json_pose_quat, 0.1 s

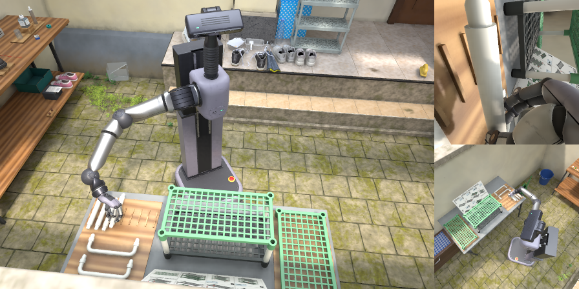R 386 -599 65, 51 -31 -80, 58 81 6, 17, tips 12 24 104, 20 54 105, 5 54 105, -8 34 51. Base. Camera 1104 -473 1196, -61 29 -74, 42 91 2
{"arm": {"position": [0.386, -0.599, 0.065], "rotation": [0.309, 0.297, 0.901, -0.070], "gripper": 0.017, "thumb": [0.012, 0.024, 0.104], "index": [0.020, 0.054, 0.105], "middle": [0.005, 0.054, 0.105], "ring": [-0.008, 0.034, 0.051]}, "base": [0.000, 0.000, 0.000]}

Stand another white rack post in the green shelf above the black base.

{"arm": {"position": [0.407, -0.579, 0.112], "rotation": [0.274, 0.359, 0.892, -0.009], "gripper": 0.001, "thumb": [0.013, 0.031, 0.103], "index": [0.019, 0.049, 0.104], "middle": [0.005, 0.051, 0.104], "ring": [-0.008, 0.034, 0.050]}}
